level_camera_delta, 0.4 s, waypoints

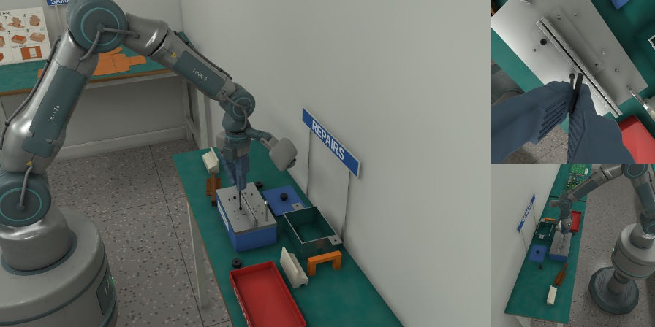R -40 729 1062, 0 100 0, 79 0 -62, 3. Base. Camera 898, -2 53 85, 100 3 0

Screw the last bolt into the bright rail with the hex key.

R498500501501394500498
